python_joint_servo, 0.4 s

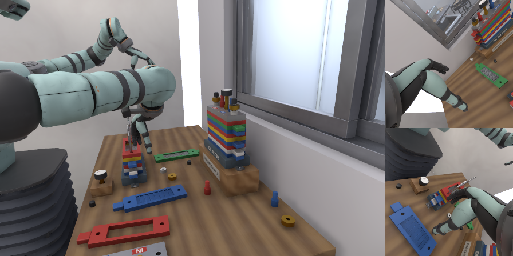R joints 76 69 -62 101 -82 86 88, 459 -179 957, 1 1 -100, -32 95 0, 71, tips 12 -3 104, 20 81 105, 5 81 105. L joints 97 70 -53 117 114 -114 106, 495 167 1127, 0 0 -100, -100 0 0, 81, tips 13 10 103, 18 -89 104, 3 -90 105. Torso joints 215. Base. Camera 450 -800 1180, 23 93 -28, 97 -25 -5
right.servo_j([1.329, 1.211, -1.077, 1.756, -1.428, 1.502, 1.539])
right.gripper.move(0.071)
right.move_thumb(0.012, -0.003, 0.104)
right.move_index(0.020, 0.081, 0.105)
right.move_middle(0.005, 0.081, 0.105)
left.servo_j([1.695, 1.213, -0.931, 2.040, 1.994, -1.983, 1.842])
left.gripper.move(0.081)
left.move_thumb(0.013, 0.010, 0.103)
left.move_index(0.018, -0.089, 0.104)
left.move_middle(0.003, -0.090, 0.105)
torso.move(0.215)
base.move(0.000, 0.000, 0.000)

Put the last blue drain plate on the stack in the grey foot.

right.servo_j([1.124, 1.228, -1.090, 1.740, -1.460, 1.255, 1.642])
